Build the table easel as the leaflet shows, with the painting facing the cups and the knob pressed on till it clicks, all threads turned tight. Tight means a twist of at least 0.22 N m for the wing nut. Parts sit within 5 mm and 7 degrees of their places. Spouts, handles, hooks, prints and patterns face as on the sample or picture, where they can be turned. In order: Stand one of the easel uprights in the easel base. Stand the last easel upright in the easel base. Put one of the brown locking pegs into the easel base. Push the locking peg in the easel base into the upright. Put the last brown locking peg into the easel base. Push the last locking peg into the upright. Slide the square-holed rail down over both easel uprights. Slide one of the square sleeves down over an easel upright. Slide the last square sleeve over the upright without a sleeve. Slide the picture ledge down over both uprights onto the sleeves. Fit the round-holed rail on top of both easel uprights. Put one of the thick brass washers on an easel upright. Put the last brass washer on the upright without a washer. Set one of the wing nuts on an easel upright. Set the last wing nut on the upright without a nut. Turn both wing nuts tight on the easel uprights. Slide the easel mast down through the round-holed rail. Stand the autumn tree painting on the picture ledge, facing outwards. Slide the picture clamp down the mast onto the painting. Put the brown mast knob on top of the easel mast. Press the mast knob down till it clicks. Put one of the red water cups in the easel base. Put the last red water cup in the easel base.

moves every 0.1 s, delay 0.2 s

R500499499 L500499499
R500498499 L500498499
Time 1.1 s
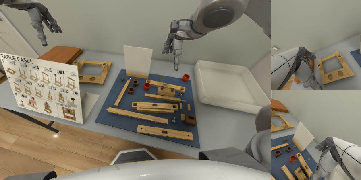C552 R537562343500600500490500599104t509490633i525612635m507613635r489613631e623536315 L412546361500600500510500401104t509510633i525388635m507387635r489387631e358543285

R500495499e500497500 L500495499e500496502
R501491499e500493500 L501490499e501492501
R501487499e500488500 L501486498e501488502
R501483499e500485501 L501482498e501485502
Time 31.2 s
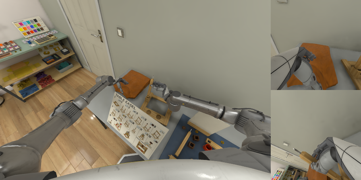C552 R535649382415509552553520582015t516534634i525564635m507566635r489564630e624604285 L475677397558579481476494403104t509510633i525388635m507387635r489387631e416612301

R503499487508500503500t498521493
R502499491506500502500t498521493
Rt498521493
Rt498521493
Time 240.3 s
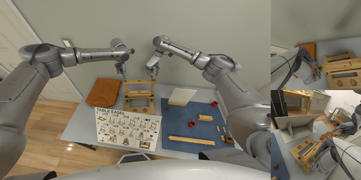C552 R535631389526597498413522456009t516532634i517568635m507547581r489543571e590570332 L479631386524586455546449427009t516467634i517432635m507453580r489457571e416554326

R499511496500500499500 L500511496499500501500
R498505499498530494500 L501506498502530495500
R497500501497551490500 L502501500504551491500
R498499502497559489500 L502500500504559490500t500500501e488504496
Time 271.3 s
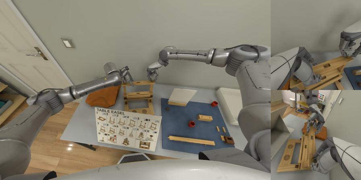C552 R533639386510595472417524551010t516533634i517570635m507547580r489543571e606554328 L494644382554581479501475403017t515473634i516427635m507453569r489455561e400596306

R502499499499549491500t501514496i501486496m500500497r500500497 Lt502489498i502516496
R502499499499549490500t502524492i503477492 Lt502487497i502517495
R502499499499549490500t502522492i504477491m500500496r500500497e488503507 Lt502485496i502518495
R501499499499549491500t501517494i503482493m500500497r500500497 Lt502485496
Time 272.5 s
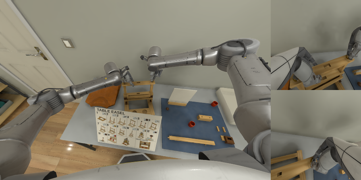C552 R534638386484594470565533569004t516535634i518563635m507547571r489545563e595553333 L495644382554581479501474403018t515474634i517429635m507451568r489453560e401596307

Rt501503500i499502501m500500503r500499503 Lt503477494
Rt501503500m500500503r500500503 Lt502479494i503520493
Rt501502500m500500503 Lt502480495i502519494
R499499499500497501500r500500502 L499500500t502481495
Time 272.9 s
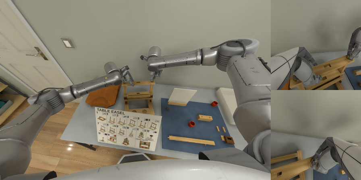C552 R534639386484594470565533569004t516535634i518563635m507547574r489544566e595553334 L495644383554581478501474403018t515474634i517430635m507451568r489453560e401595307

R499494500501478504500t500501499i499502500m500500502r500499502e510495496 Lt502481495i503518494
R499488500502458507500t500499499i499504500m500500502r500499503e519490492 Lt502482496i503517495
R499483501502449509500t499496500i499504500m500500502r500500503e523489489 Lt502482496
R498482502503447510500i499504500m500500502r500500502e522490489 Lt502480495i502518494e503499502
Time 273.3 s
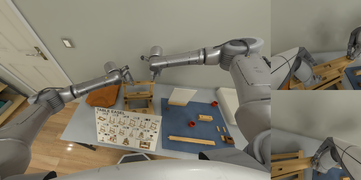C552 R534636386489594466539535585005t516536634i517566635m507547578r489543569e600550331 L495643383554581478501474404018t514475634i517430635m507451568r489453560e401595307

R498486501503446511500m500500502 Lt502480495
R497489500502446511500 Lt502481495i502517494
R497494499502447511500 Lt502481495
R497496499503447511500 Lt502481495i503517495
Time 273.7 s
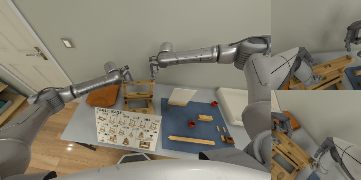C552 R533631387503594466463533587011t515532634i516569635m507547580r489543571e607547327 L494644383554581479501474403018t514475634i516430635m507451568r489453560e401595308

R498497498503447511500 Lt502478494i503519494
R498498497502447510500 Lt503476494i504521493
R498498497502446510500 Lt502477494
R498498497502446511500 Lt502478494i503521493
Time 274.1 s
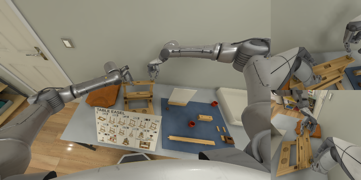C552 R533631387513596476409521536011t515531634i516570635m507547580r489543571e605552328 L494644383554581479501474403018t515474634i517430635m507451568r489453560e401595308

R498498497501446510500e463519516 Lt502479495
R499498497501446510500 Lt502480494i502520493
R499497497502446510500 Lt502480495
R499498497502446509500e453508514 Lt502481495i502519494
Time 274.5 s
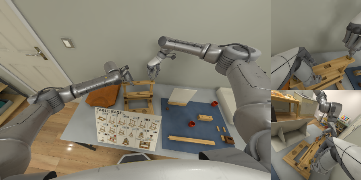C552 R533630387512599489408507461011t515531634i516570635m507547580r489543571e594559333 L494643383554581479501474403018t515474634i517430635m507451568r489453560e401595307

R499498497502446509500 Lt503479495i503519494
R500498498502450508500 Lt502479495
R500498498501468505500e471500507 Lt502480495
R500498498 Lt502480495
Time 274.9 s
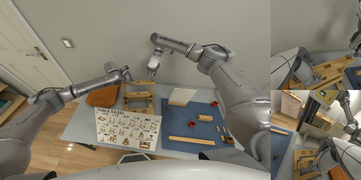C552 R534631387502600499460499408011t515531634i516570635m507547580r489543571e579562338 L494644383554581479501474403018t515474634i517430635m507451568r489453560e401595307

Lt502480495
Lt502480495
R499499498 Lt502480495
R498502498 Lt502480495
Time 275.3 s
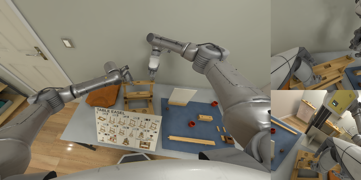C552 R533630387501600499470499405011t515531634i516570635m507547580r489543571e577561338 L494644383554581479501474403018t515474634i517430635m507451568r489453560e401595307

R497505498 Lt502480495
R498509498 Lt502480495
R500511497 Lt502480495
R501512496 Lt502480495
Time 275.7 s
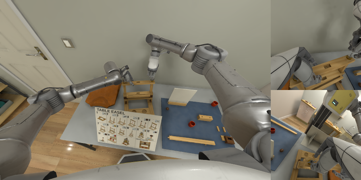C552 R533633386501600499470499405011t515531634i516570635m507547580r489543571e575563338 L494644383554581479501474403018t515474634i517430635m507451568r489453560e401595307

R500511496500504499500 Lt502480495
R499508497499523496500 Lt502479495
R499505498498540493500e519502495 Lt502480495
R501501499499532495500 Lt502480495
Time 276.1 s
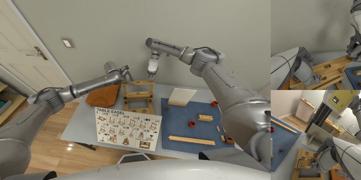C552 R533638386503600498457499410011t515531634i516570635m507547580r489543571e577566337 L494644383554581479501474403018t515474634i517430635m507451568r489453560e401595307

R501499498500513498500 Lt502480495
R499499498 Lt502480495
Lt502480495
Rt500501500 Lt502480495
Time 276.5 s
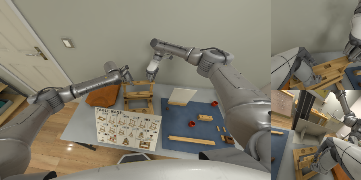C552 R533638386507600495434501425011t515531634i516569635m507547580r489543571e583565336 L494643383554581479501474403018t515474634i517430635m507451568r489453560e401595307

Lt503480495
R501499499497501501500t501505500i500498501
R501500500492502503500t501506500i500496501
R500500500491501503500t500501500i501495500
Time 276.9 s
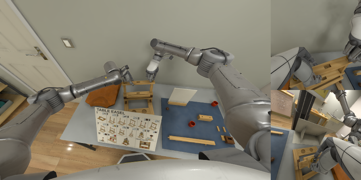C552 R533638386507600493434500425011t515532635i516569635m507547580r489543571e582565336 L494643383554581479501474403018t515474634i517430635m507451568r489453560e401595307

Rt500507498i501492498
Rt502520493i503481492m500500497r500500498
R501499497500500500500t504531488i505472487r500500497 L500499498
R501498498500507499500t503525491i504477491m500500496r500500497
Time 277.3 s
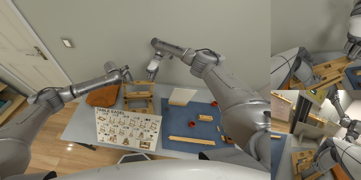C552 R533638386504599485433491426006t516534634i517565636m507547580r489543571e576567337 L494643383554581478501474403018t515474634i517430635m507451568r489453560e401595307

R501498499500517497500t502524491i504477491m500500497r500500497
R501498498501525495500t502525490i504477490m500500497r500500497
R501498498501528495500t503526490i505476489m500500497r500500497e530495492
R501498498501529495500t503528489i504474488m500500497r500500497
